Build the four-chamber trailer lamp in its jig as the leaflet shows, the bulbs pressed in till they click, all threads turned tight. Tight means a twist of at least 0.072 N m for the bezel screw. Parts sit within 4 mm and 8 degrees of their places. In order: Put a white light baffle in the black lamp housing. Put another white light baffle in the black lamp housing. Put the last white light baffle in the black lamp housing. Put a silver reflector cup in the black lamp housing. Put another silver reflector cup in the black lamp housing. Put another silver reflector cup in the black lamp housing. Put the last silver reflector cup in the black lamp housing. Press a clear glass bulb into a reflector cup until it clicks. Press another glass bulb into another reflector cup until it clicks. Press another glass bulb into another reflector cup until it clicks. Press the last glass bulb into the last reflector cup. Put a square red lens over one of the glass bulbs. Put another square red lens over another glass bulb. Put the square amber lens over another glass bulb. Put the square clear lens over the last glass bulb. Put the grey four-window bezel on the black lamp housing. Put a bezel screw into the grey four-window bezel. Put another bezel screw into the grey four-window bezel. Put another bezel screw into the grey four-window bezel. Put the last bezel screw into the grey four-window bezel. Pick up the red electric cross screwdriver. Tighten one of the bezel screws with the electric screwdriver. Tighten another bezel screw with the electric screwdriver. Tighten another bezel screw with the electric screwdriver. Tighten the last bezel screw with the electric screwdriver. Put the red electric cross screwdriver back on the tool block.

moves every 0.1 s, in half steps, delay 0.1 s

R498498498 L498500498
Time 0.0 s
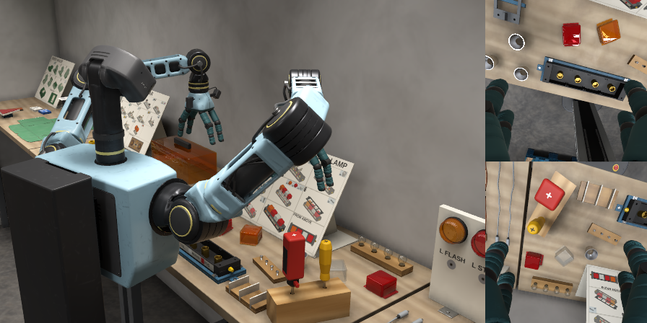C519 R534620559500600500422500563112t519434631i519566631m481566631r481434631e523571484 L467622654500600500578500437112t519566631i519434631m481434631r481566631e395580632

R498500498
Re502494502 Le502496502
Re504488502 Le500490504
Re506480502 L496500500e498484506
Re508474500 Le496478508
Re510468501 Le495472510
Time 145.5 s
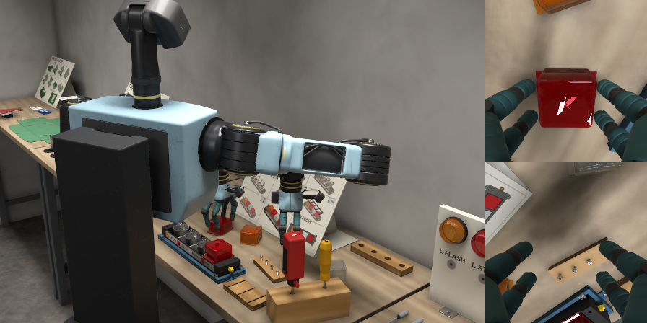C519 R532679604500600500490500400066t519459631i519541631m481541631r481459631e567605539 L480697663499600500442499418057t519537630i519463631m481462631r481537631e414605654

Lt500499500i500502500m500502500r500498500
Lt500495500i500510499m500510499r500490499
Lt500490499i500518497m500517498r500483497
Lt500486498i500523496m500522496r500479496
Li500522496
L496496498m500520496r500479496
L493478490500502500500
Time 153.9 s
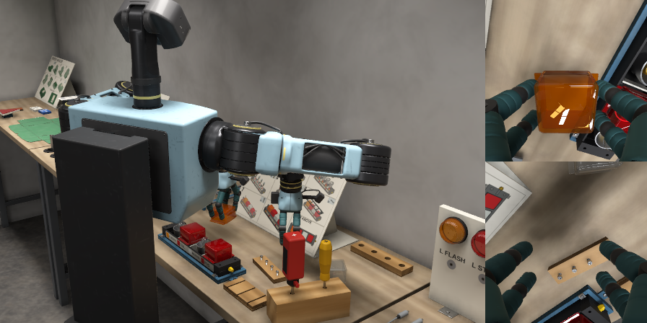C519 R532679604500600500490500400066t519459631i519541631m481541631r481459631e567605539 L482678645501600501444501417052t518534631i519466631m481466631r481534631e413595655

L362484490500544502500
L364500491500544504500
L382510492500538502500
L406516493500532504500
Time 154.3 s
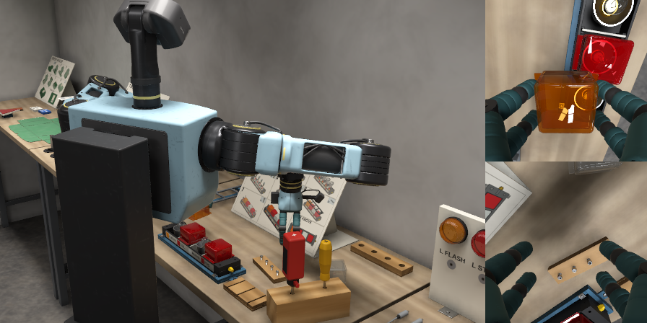C519 R532679604500600500490500400066t519459631i519541631m481541631r481459631e567605539 L464675644501600501429501430052t518534631i519466631m481466631r481534631e394591657

L440514495498520502500
L468508496
hold
L494500498500502502500
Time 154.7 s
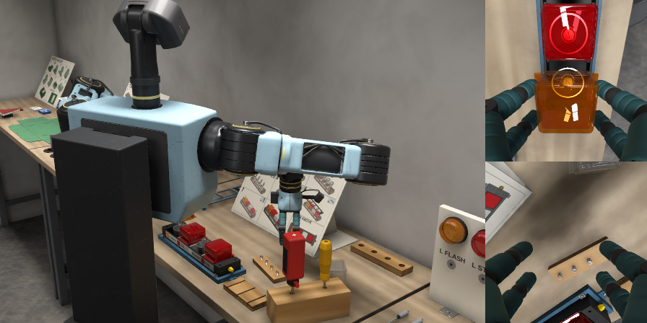C519 R531679604500600500490500400066t519459631i519541631m481541631r481459631e567605539 L452677643501600500420501441052t518534631i519466631m481466631r481534631e383591656

hold
hold
L498510498e506496502
L496520500500498500500
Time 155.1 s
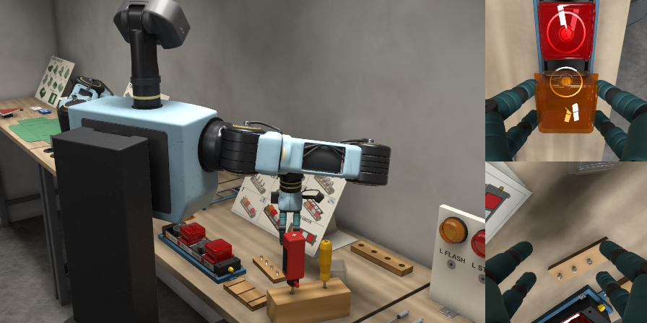C519 R532679604500600500490500400066t519459631i519541631m481541631r481459631e567605539 L451678643500600500419500441052t518534631i519466631m481466631r481534631e383591656

L496534500
L496544500
L498548498
L498546498t500490498i500516497m500516497r500484497
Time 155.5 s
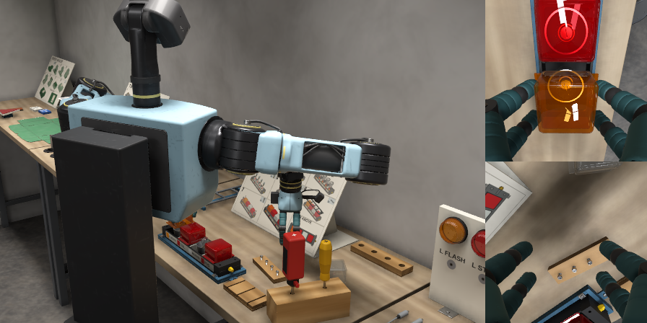C519 R532679604500600500490500400066t519459631i519541631m481541631r481459631e567605539 L451682643499600500420500441052t518534631i519466631m481466631r481534631e384592656

L498534498t500497499i500505499m500505499r500495499
L498522498t500501500i500499500m500499500r500501500
Lt500503500i500497500m500497500r500503500
Lt500505500i500495500m500495500r500505500
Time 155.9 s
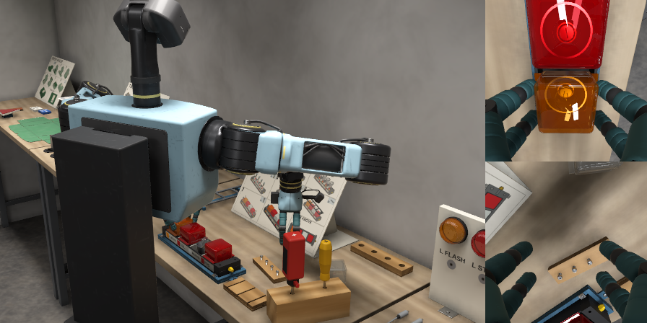C519 R532679604500600500490500400066t519459631i519541631m481541631r481459631e567605539 L451688643499600500420500440056t518536631i519464631m481464631r481536631e386596657

Lt500506500i500494500m500494500r500506500
Lt500504500i500496500m500496500r500504500
hold
hold
R509492515500488500500 L498474498
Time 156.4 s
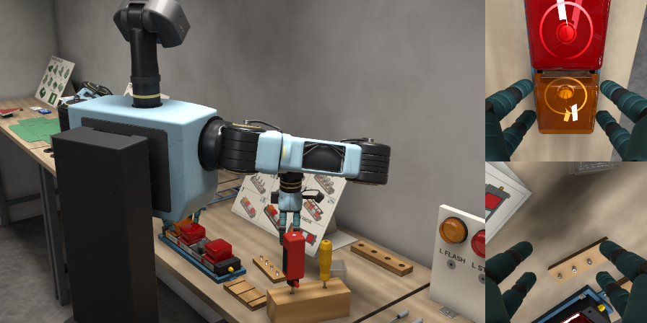C519 R532679604500600500490500400066t519459631i519541631m481541631r481459631e567605539 L451689643500600500420500441066t518542631i519459631m481459631r481541631e386596657

R522484531500474500500 L498448500t500505500i500494500m500494500r500506500
R541472556500458500500 L498424502500498500500t500511500i500488500m500488500r500511500
R552464573502444500500 L493420510500492500500
R560460583502438500500 L480450533500470500500t500506500r500507500
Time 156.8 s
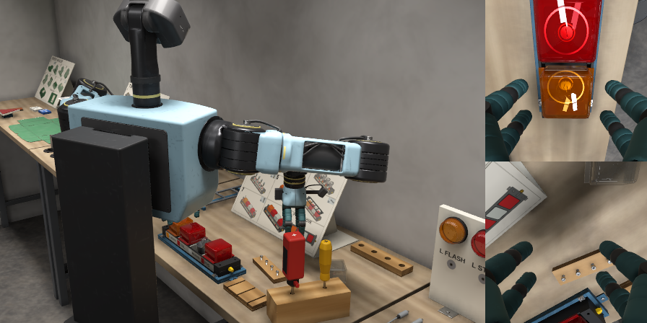C519 R534678607500600499501499400066t519459631i519541631m481541631r481459631e567604541 L451683643500600500420500440076t518547631i519454631m481454631r481546631e384593656

R561460586502436500500 L465486560500448500500
R554464575502444498500 L458504574500438500500i500499500
R543470560502454498500 L458504574500442500500
R526480537502470498500 L469498550500460500500
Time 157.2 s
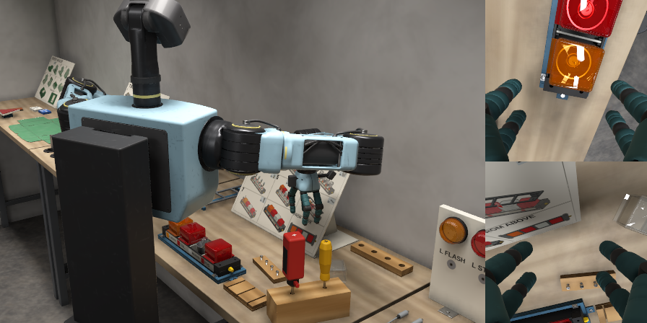C519 R545672622499600500536500407066t519459631i519541631m481541631r481459631e566603549 L446678651500600500437500423089t518552631i519447631m481448631r481552631e377591655

L482496527
hold
hold
L498498500
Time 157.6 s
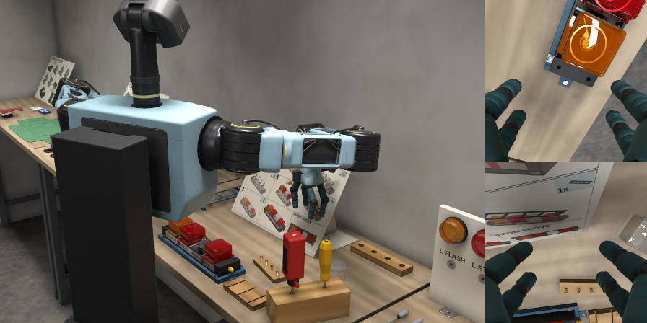C519 R547670626500600500545500411066t519459631i519541631m481541631r481459631e565602552 L443677656500600500448500415089t518552631i519447631m481447631r481553631e373592653

R500500498500500500500
hold
R498498498
R498498498 B500500499
B500503493
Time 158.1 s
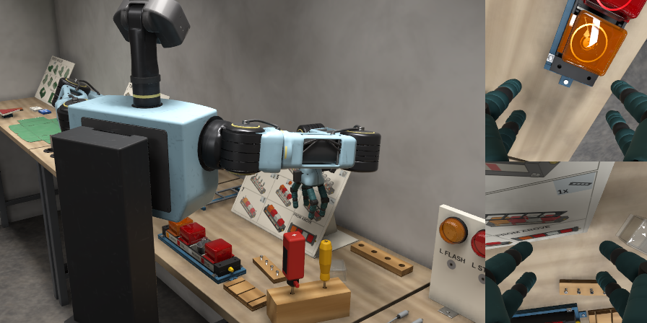C519 R547670626500600500545500411066t519459631i519541631m481541631r481459631e565602552 L443677657500600500448500415089t518552631i519447631m481447631r481553631e373592653

B500510481
B500517466
L496500500 B500524452
B501529440
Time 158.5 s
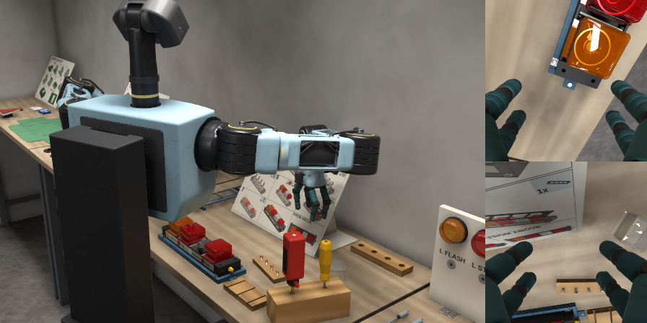C519 R549670622500600500540500408066t519459631i519541631m481541631r481459631e562602547 L446677658500600500443500418089t518552631i519447631m481447631r481553631e375592658

B502534431
B502536425
B502538422
B502538422
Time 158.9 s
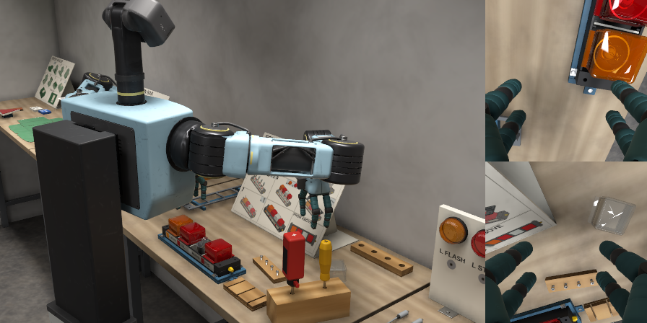C519 R550670608500600500522500403066t519459631i519541631m481541631r481459631e549602532 L456677662500600500429500430089t518552631i519447631m481447631r481553631e387592675

B502537425
B501534430
B501530438
B501524449
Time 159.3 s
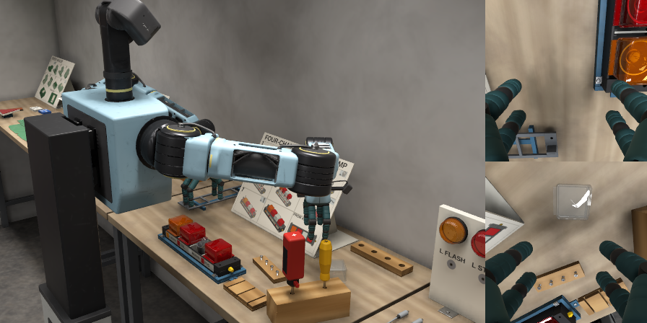C519 R548670591500600500501500400066t519459631i519541631m481541631r481459631e532602517 L468677665500600500416500446089t518552631i519447631m481447631r481553631e404592692

B501518462
B500511476
hold
hold
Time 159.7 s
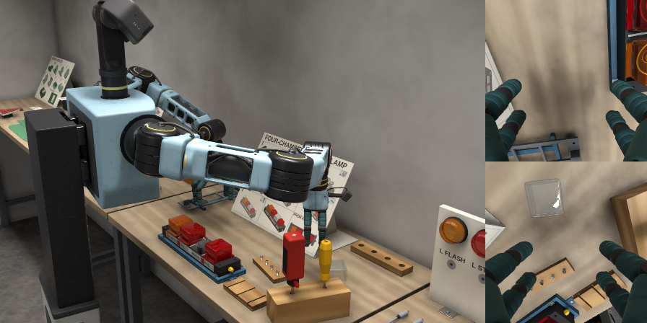C519 R546670583500600500490500401066t519459631i519541631m481541631r481459631e521602511 L475677665500600500410500456089t518552631i519447631m481447631r481553631e415592700

hold
hold
hold
hold
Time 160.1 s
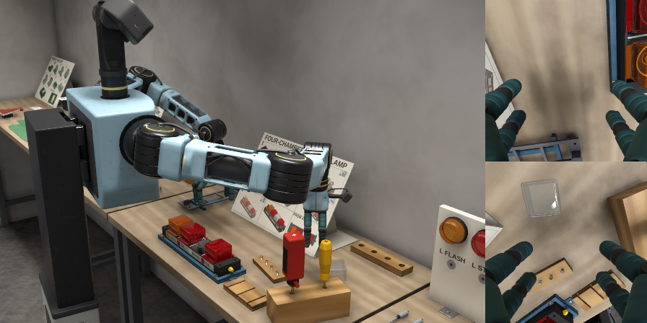C519 R546670582500600500489500401066t519459631i519541631m481541631r481459631e521602510 L476677664500600500410500457089t518552631i519447631m481447631r481553631e415592700

R516514509500496500500
R537532520500494500500
R564554532500490500500
R580568542500488500500
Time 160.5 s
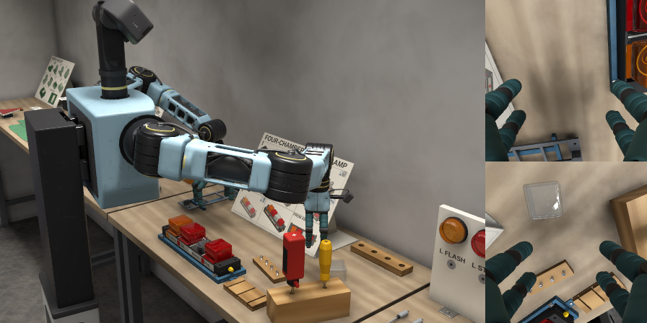C519 R548671583500600500490500400066t519459631i519541631m481541631r481459631e521603512 L475677664500600500410500457089t518552631i519447631m481447631r481553631e415592700

R580566542500486498500
R566558536500488498500
R543536522
hold
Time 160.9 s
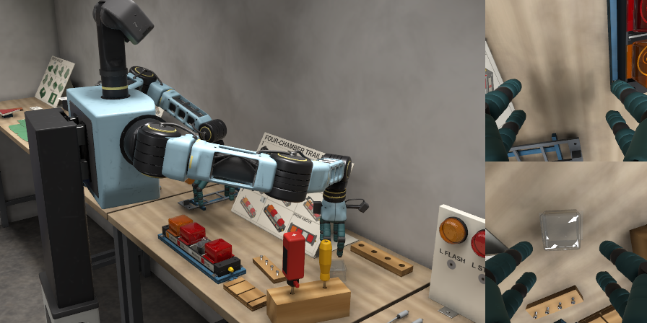C519 R560681590499600500497500400066t519459631i519541631m481541631r481459631e522607526 L476677664500600500410500457089t518552631i519447631m481447631r481553631e415592700

hold
hold
hold
hold
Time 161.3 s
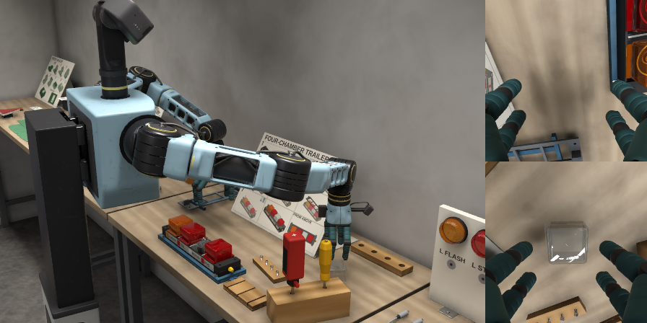C519 R562684591499600500499500400066t519459631i519541631m481541631r481459631e522609529 L476677664500600500410500457089t518552631i519447631m481447631r481553631e415592700

hold
hold
R500498498
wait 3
R496518498
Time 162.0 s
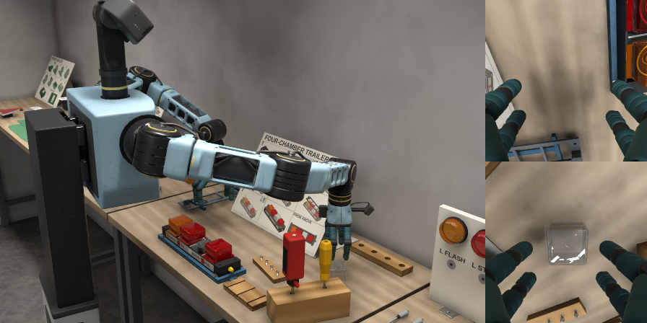C519 R563684591500600500499500400066t519459631i519541631m481541631r481459631e522609529 L476677664500600500410500457089t518552631i519447631m481447631r481553631e415592700

R494538496
R494556496500498500500
R494562496
R496562496
